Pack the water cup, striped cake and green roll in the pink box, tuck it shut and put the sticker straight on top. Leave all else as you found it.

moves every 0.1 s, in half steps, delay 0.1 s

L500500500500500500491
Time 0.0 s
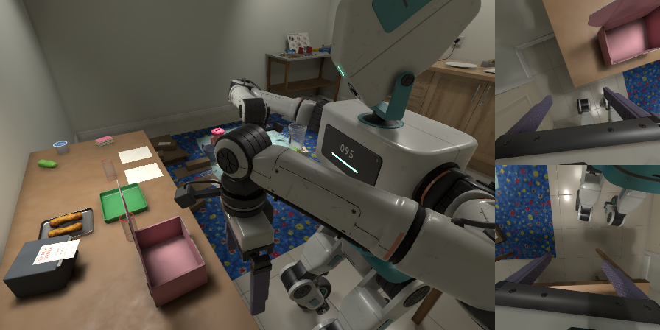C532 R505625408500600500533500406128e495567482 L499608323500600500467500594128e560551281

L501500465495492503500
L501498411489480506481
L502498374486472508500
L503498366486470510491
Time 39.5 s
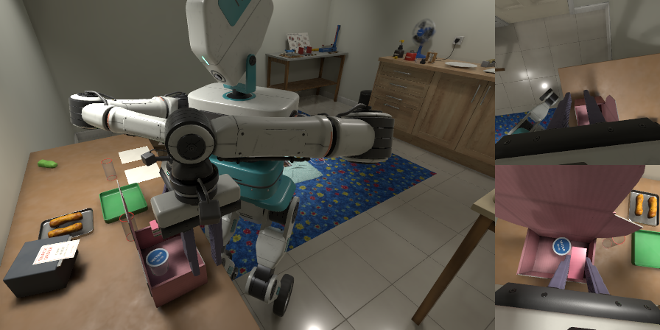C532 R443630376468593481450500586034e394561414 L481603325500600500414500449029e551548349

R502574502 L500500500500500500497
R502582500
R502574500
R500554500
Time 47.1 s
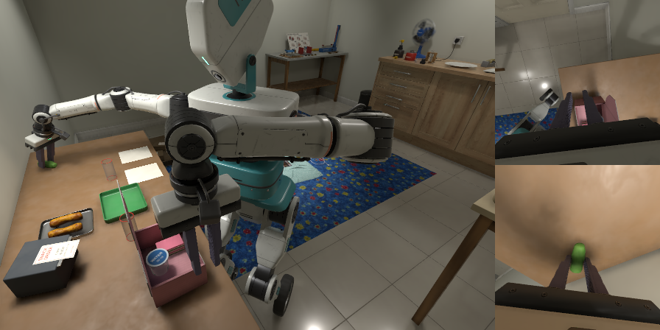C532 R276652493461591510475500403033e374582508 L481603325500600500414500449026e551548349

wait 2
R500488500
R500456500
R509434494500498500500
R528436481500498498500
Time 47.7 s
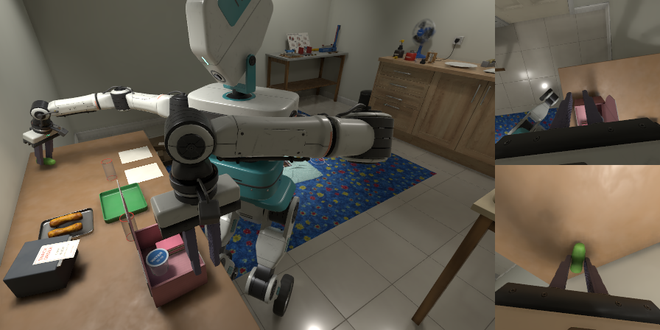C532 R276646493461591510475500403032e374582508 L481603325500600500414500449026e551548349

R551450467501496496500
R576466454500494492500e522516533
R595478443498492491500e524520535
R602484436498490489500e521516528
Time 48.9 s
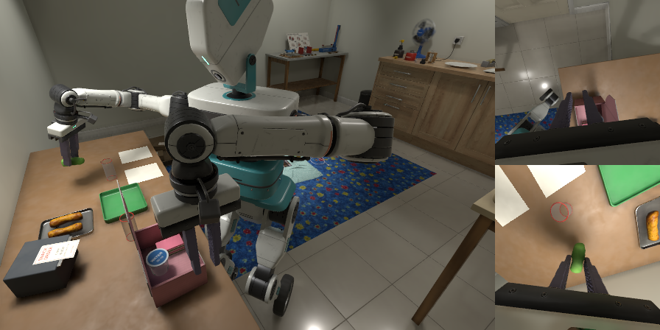C532 R335627457474596503493501400032e382587520 L481603325500600500414500449026e551547349

R610484436498492491500
R610484436500492492500e471488460
R610482436500490492500
R608482435498490491500
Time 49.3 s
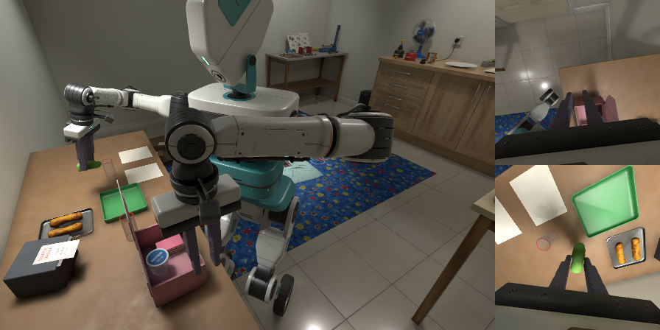C532 R362623442478598500500500400032e376583512 L481603325500600500414500449026e551548349

R610484436498490491500
R610486436497488493500
R609486433499488496500
R609486433499490496500
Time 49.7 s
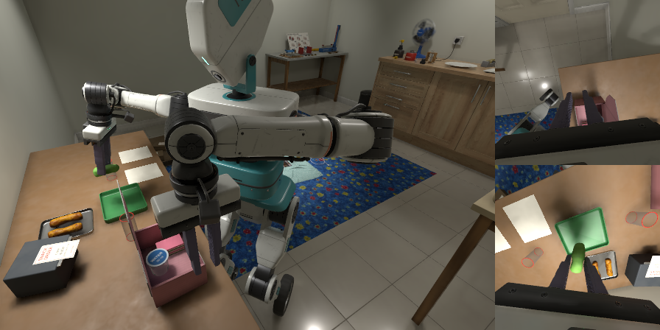C532 R385619428480598497508499400032e369575495 L481603325500600500414500449026e551548349

R609486431497490495500e483442385
R609488431497488495500e494438381
R607490429498488498500e504440372
R606494427498488498500e520446365
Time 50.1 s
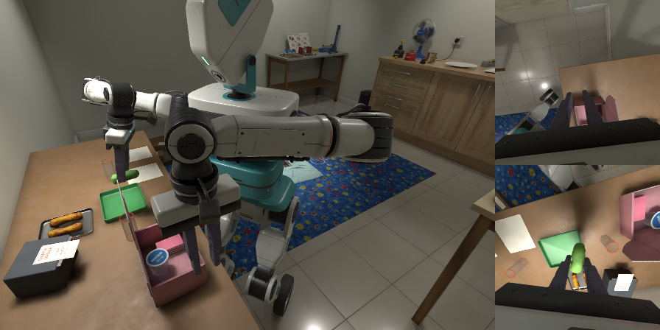C532 R407616413481598494516497401032e367562469 L481603325500600500414500449026e551547349

R604494424498486500500e534452366
R602496424498486502500e548458369
R599502419495486503500e561464375
R596506417495486505500
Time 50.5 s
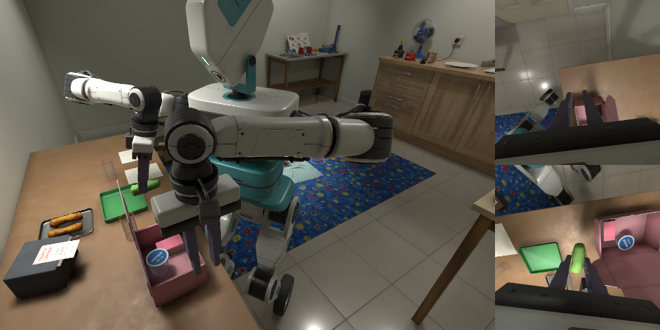C532 R429615396479597490526496404032e377552440 L481603325500600500414500449026e551548349

R590510411497486507500
R583518406497484507500
R576526403496482509500
R566532399496482511500
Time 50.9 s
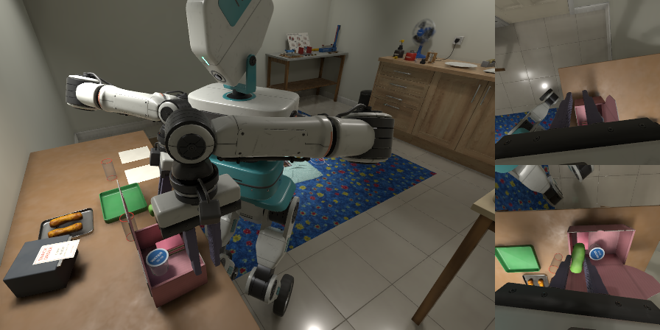C532 R446618376473595486538497407032e396551417 L481603325500600500414500449026e551548349

R555540394497482514500e591512432
R539550391497480516500
R524548407495484513500
R512528449497492506500
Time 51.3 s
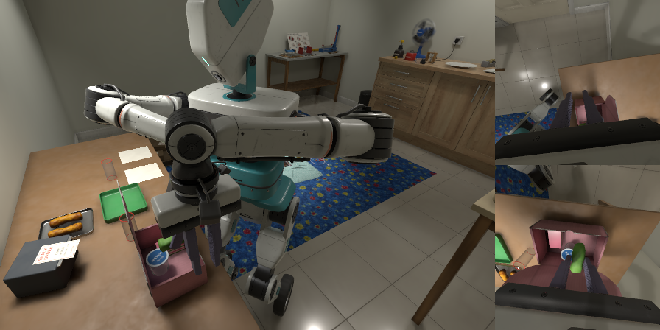C532 R455628354465592481549500413032e413555404 L481603325500600500414500449026e551548349

R505510485498496502500
R500502498
hold
R500514500
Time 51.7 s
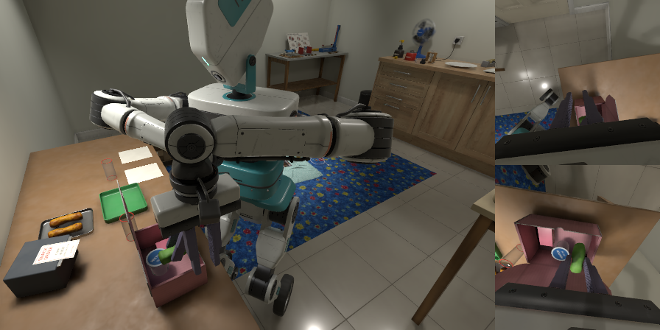C532 R455629353465591479551500414032e415555403 L481603325500600500414500449026e551548349

R500548502
R500576502
R500584500
R502576500
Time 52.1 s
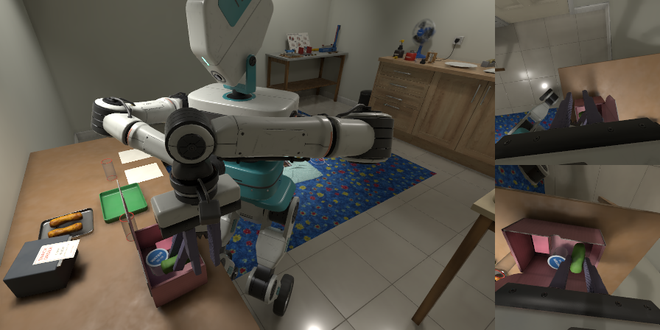C532 R455643353464591479550500414032e415562401 L481603325500600500414500449026e551548349

R500556500
R500534500500500498512
R500516500
R500506500
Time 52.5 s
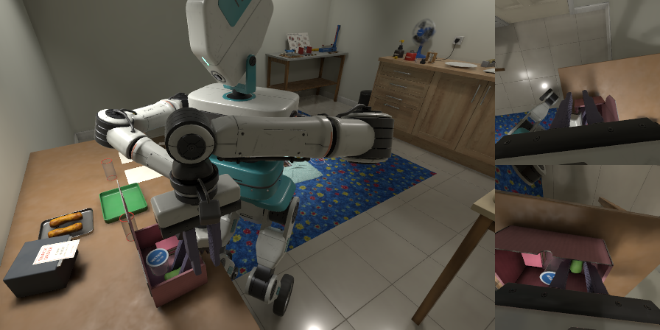C532 R455651353465591480551500414032e415567400 L481603325500600500414500449026e551548349

hold
hold
hold
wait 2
R500478500 L482496499
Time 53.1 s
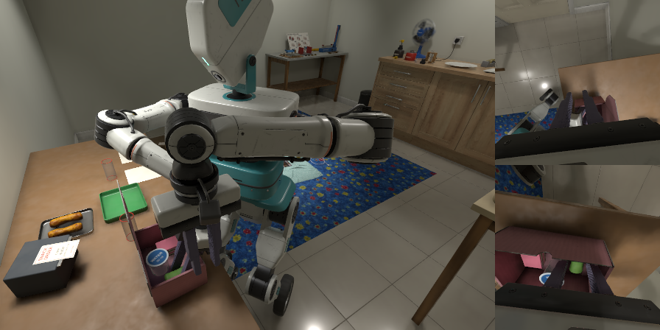C532 R455652353465591479551500414044e415567400 L481603325500600500414500449026e551548349

R500452500 L466492497502500500500
R500428500 L462492499
R497412504498504500500 L464492499
R492408523491524492500 L464490499502500500500
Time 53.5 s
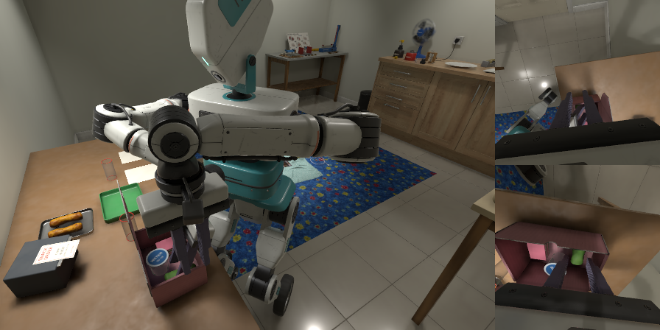C532 R455642353465591479551500414044e414562401 L475602325500600501414501449026e545548349

R481412547485548483496 L464490499
R469418563480562478500 L464490499
R462422570478570475493 L465490499500500500500
R458426571481572474500 L467492500
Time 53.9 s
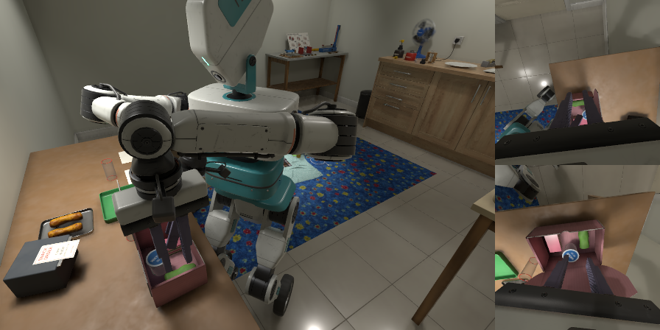C532 R451623362469593479522486403040e405552409 L467600325500600502414501450026e536547351

R452428570485568473496e430466578 L467494502
R442430568489566473500 L467496504
R435434563491566472495 L464498505
R423444552497568473500 L464504505498500500500
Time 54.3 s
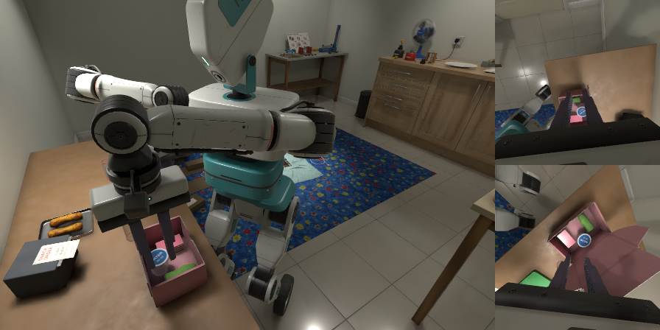C532 R441606377478596480468474409033e390545426 L460598325500600503414502449026e527548353

R413458540505568473500 L464508507496500499500
R412492512518566471500 L462510507496500501500
R421520489526558470500 L464512507
R452524485518536481500 L479510502
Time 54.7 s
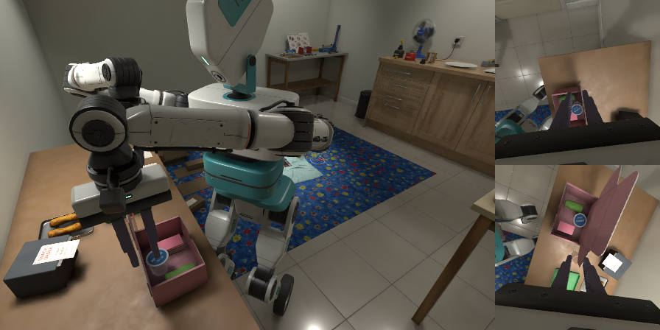C532 R423598385492599491423488437028e377549443 L452599327500600501414501450026e519549356

R483510495505512495497
hold
hold
hold
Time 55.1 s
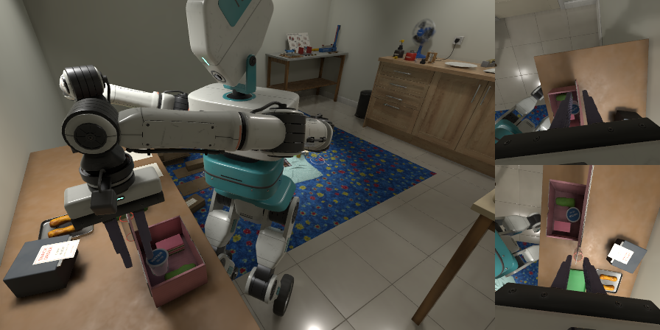C532 R417601383500600500414500450028e376552443 L450601327500600500414500449026e516549357

hold
hold
hold
hold
